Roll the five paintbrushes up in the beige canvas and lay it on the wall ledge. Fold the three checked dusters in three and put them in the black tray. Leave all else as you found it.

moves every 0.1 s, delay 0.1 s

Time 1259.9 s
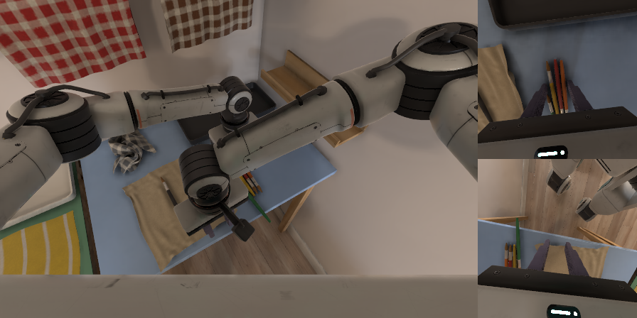C556 R488630290501600500416501446040e555536306 L497641343500600500585500552053e436555303 E500556

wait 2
L500500501500500500496
hold
L500500500500501500496
hold
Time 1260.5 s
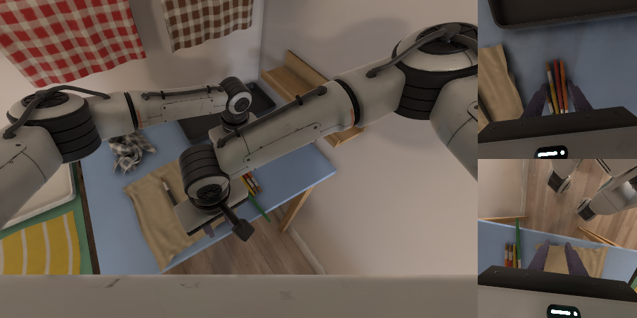C556 R488630290501600500416501446040e555536306 L497641343500600500585500552053e436555303 E500556

L500500500500500500496
L500500500500500500495
hold
hold
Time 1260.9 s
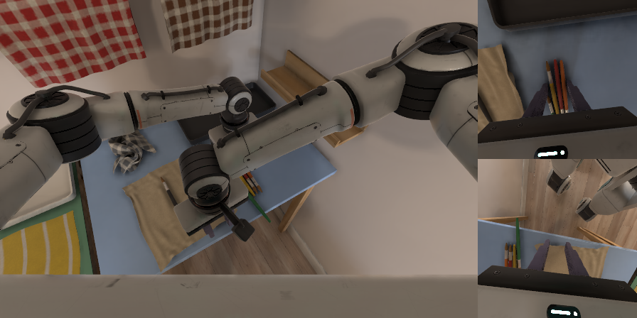C556 R488630290501600500416501446040e555536306 L497641343500600500586500552048e436555303 E500556

L500500500500500500496
hold
L500500500500500500496
hold
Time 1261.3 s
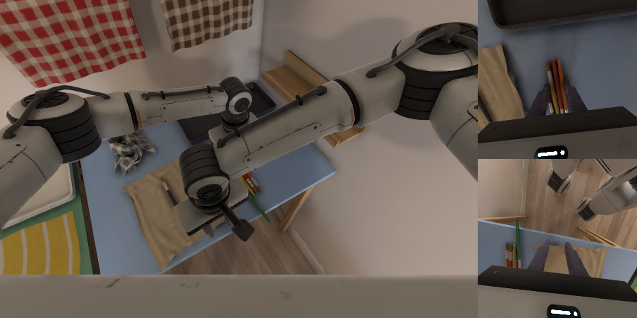C556 R488630290501600500416501446040e555536306 L497641343500600500586500552040e436555303 E500556

L500500500500500500496
hold
hold
hold
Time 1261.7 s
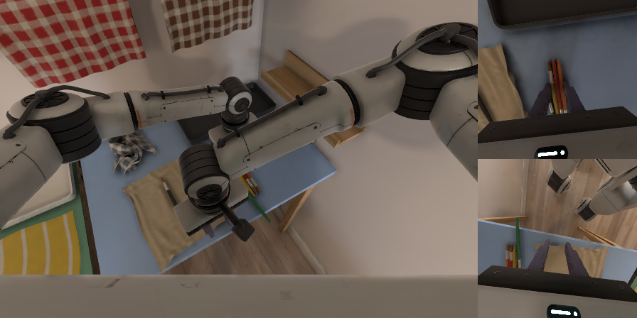C556 R488630290501600500416501446040e555536306 L497641343500600500586500552035e436555303 E500556

L500500500500500500496
hold
hold
hold
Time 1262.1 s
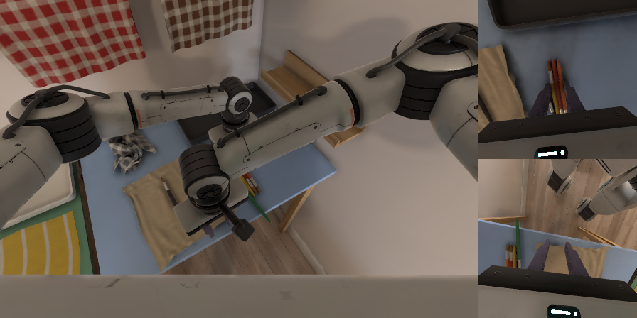C556 R488630290501600500416501446040e555536306 L497641343500600500586500552035e436555303 E500556

L500501500500500500505
hold
hold
hold
